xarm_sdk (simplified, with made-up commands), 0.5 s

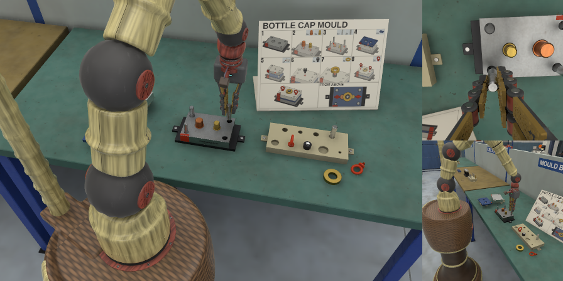R 546 94 960, 0 0 -100, -40 92 1, 14. Base. Camera -203 -402 1807, 53 40 -75, 59 -81 -2
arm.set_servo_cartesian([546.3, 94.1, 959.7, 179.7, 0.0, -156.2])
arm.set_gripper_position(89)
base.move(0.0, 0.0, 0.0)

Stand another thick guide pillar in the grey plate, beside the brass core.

arm.set_servo_cartesian([545.1, 92.8, 934.7, 180.2, -0.3, -156.2])
arm.set_gripper_position(2)
base.move(0.2, -0.1, 0.0)
